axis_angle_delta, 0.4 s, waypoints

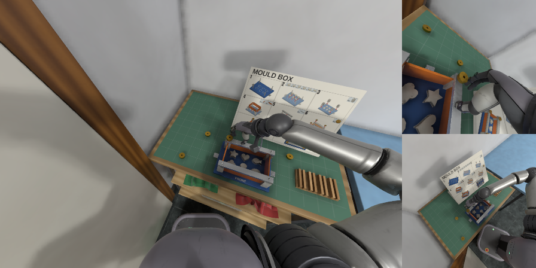R 445 -163 866, 0 0 -100, 79 62 0, 37, tips 12 15 105, 19 66 105, 5 63 105, -9 34 55. Base. Head 0 54. Camera 124 -2 1351, 58 0 -81, 0 -100 0

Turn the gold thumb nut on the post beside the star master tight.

position: -3.4 1.9 0.0; rotation: -0.53 0.05 0.84 0.2; gripper: 3.5; thumb: 0.0 0.0 0.0; index: 0.0 -0.3 0.0; middle: 0.0 0.0 0.0; ring: 0.0 0.0 0.0
base: 0.0 0.0 0.0
